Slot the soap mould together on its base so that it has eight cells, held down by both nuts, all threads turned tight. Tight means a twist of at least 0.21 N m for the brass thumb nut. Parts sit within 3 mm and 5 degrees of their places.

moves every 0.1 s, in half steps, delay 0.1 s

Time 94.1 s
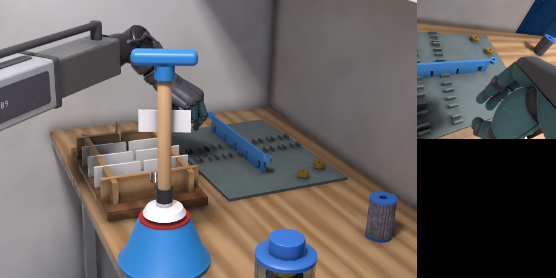C522 R496646632507597525596501472018t514531622i524564623m506564623r491532578l482532570e453598602

R550502551502460500500
R549502553502458500500
R551502553500458500500
R553504558500458500500
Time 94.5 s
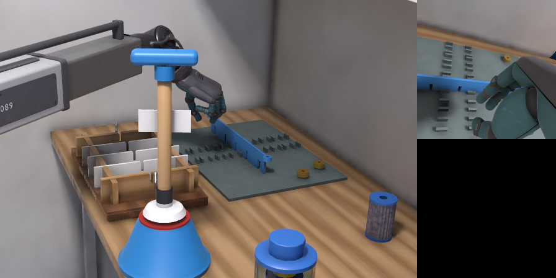C522 R507646644498597526600501504018t514531622i524564623m506564623r491532578l482532570e468598606

R555508558502460500500
R552518560502462500500
R551526555500466500500
R537534541500472500500
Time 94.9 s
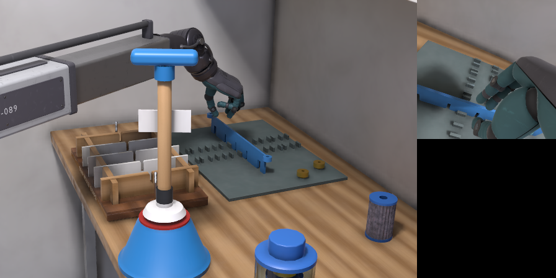C522 R516648655492597524596501529018t514531622i524564623m506564623r491532578l482532570e479599611

R523536523502480500500
R509524507
hold
hold
